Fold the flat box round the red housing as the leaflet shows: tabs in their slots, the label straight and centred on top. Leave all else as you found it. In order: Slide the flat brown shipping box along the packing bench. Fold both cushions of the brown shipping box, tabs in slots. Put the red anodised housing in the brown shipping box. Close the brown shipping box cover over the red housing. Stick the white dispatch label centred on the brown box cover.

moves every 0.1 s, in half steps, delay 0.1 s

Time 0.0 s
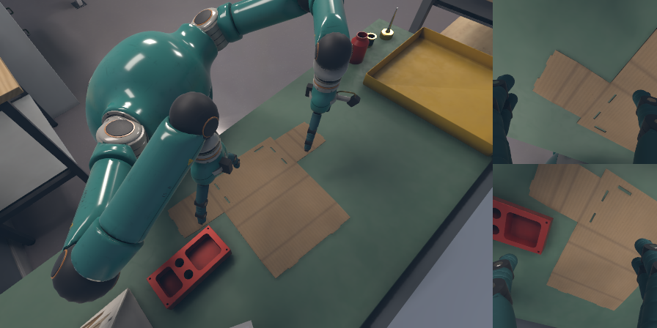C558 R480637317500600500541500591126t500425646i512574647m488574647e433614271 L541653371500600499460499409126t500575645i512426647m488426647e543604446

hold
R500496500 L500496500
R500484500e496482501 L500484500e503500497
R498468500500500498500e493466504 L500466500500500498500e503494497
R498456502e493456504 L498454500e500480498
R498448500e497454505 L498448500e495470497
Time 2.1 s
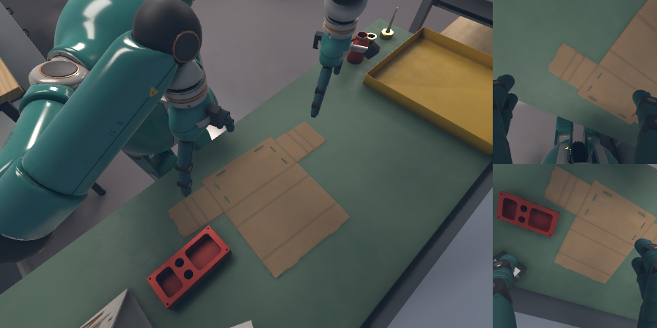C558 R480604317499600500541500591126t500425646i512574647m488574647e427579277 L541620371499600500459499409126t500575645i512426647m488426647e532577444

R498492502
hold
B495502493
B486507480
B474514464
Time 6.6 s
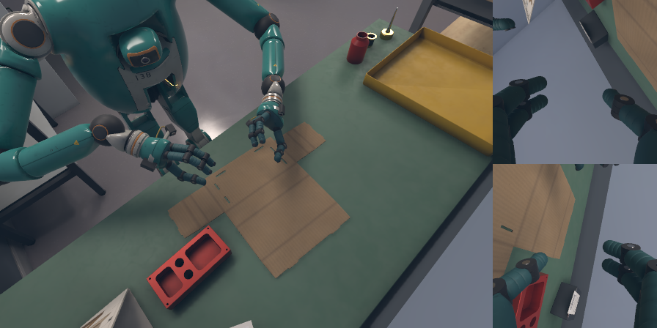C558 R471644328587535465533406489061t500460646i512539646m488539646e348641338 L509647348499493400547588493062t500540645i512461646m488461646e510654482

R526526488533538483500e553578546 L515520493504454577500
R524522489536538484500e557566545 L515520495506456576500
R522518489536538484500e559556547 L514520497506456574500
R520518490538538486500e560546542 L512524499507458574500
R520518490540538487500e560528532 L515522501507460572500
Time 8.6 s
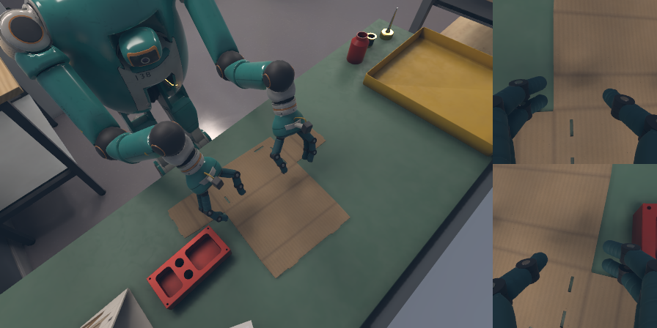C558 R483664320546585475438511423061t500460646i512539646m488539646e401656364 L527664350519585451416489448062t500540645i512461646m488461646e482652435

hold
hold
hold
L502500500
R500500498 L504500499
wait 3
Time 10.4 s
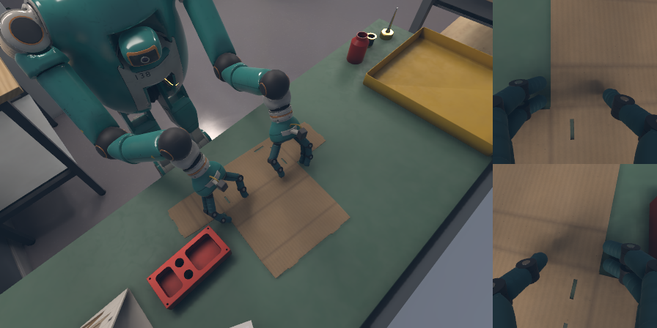C558 R485672322547584473438510422062t500460646i512539646m488540646e399659367 L525671350521584450415490448062t500540645i512461646m488460646e480656437

R498510502 Lm500502501
R498508509 L489508506
R495506517m500498501 L479506515
R482506530 L465506530
R466506540 L458506544e476536530
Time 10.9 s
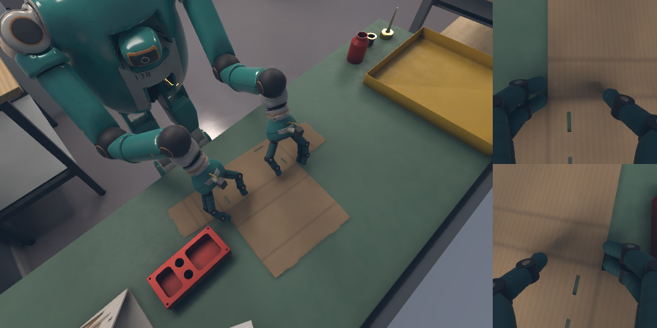C558 R484672324547584473438510422062t500460646i512539646m488540646e399660368 L522671352520585451415490448062t500540645i512461646m488461647e479657438

R458508544 L453506551e473538536
R458508544 L452506551e470536533
R459508546 L451506549
R459508546 L453506551
R458508544m500500501 L453506551
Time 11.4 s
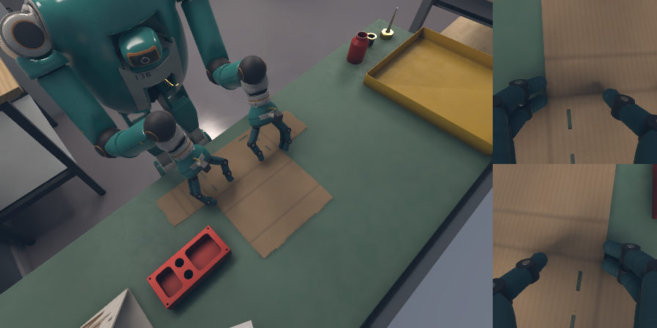C558 R472672337547584473438510422061t500460646i512539646m488538647e390669375 L509671367520584450415490448062t500540645i512461646m488461647e469668448

R458508544 L453506549
R457508546 L452506551
R458508544 L452504551
R458508544m500501500e466518524 L452504551e471520535
R459506539502504500500 L459502546500496502500
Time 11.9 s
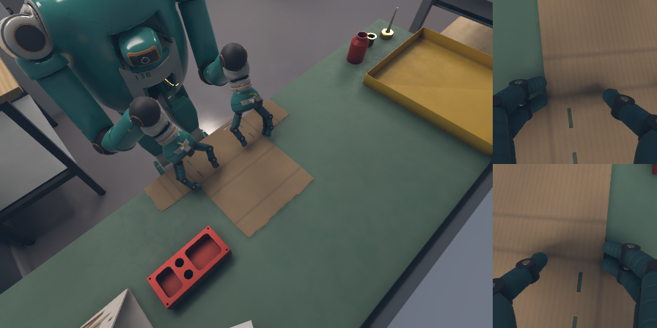C558 R462672349547584473438510422061t500460646i512539646m488538647e383674382 L497671381520584450415490448062t500540645i512461646m488461647e460675457

R471496516498520492500 L484492530493480497500m500501500
R486486491493538485500 L509482514484462491500
R489480478488544482500 L522478510479454488500
R483482479483542479500 L521482514478458484500m500499499
R472492481472526473500e432520527 L519492524472476475500e474522569
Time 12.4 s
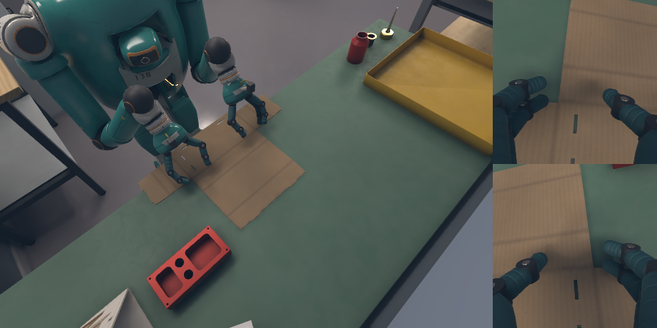C558 R457669347547576455421513440061t500460646i512539646m488539647e380677388 L498667386539576449432487428061t500540645i512461646m488462647e453677461

R460500484463506471500e383524525 L520500537468494466500m500499500e480530619
R450506486459498470500e356518533 L518506547467504460500e477526650
R445508489457496470500e345506541 L514508554465506460500e471512662
R434510496464496473500e349492550 L508512568468504466500e464496659
R421510502470498474500e356478561 L505510581472502473500
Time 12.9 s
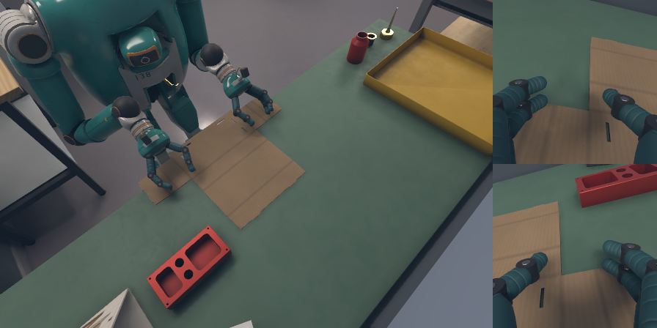C558 R443669343561539431422514439061t500460646i512539646m488539647e343681400 L504667399562539432431486429062t500540645i512461646m488461647e445682500

R406510508479500476500e363464576 L499508594475502481500
R404508510484502481500e380456583 L498506595479500486500
R440502508491502488500 L496504560486500493500
R478502503
R500504498
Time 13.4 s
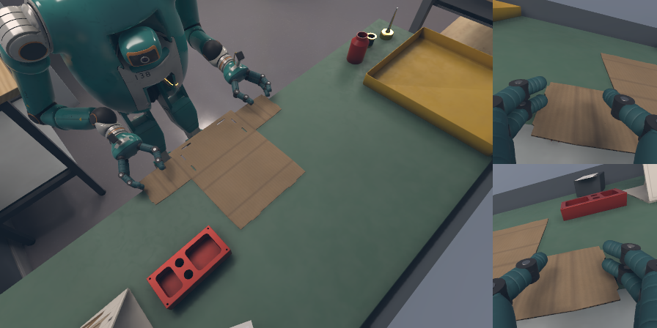C558 R425669345565521427424517437061t500460646i512539646m488539647e319673415 L504668417565521427429483432062t500540645i512461646m488461647e434674525

hold
L500500502
L500500502
hold
R500502500
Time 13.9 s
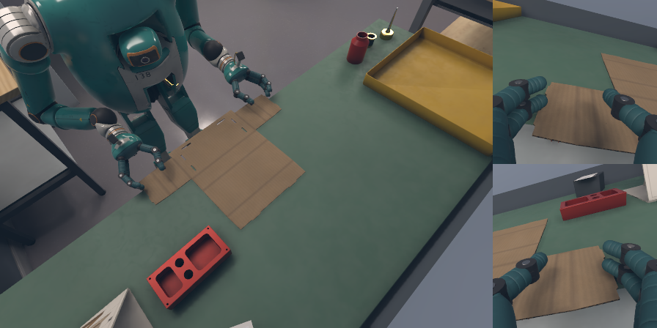C558 R425669345565521427424517437061t500460646i512539646m488539647e319673415 L504668417565521427429483432062t500540645i512461646m488461647e434674525

hold
hold
hold
R473506526498496488500t500505500i500495500m500495500 L475508528489504498500t500495500i500505500m500505500
R449510550497492476500 L454514555477508499500
R449516550508494470500t500505500i500495500m500495500e480454635 L457518556470504511500t500495500i500505500m500505500
